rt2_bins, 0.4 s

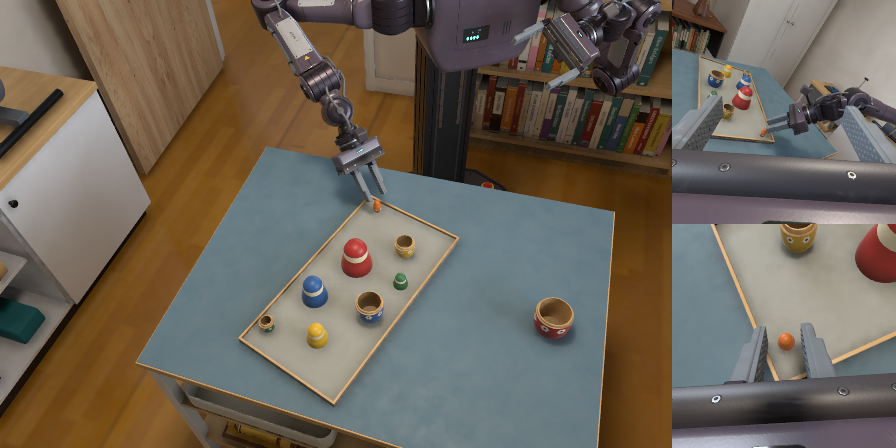R 383 -364 65, 63 23 -74, 34 -94 0, 30. L 365 -6 329, 28 -96 -7, -87 -28 41, 110. Base. Camera 1288 -590 1071, -64 9 -76, 23 97 -8

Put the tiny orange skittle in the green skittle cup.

0 131 130 118 127 127 128 255 128 128 128 128 128 128 0 128 128 128
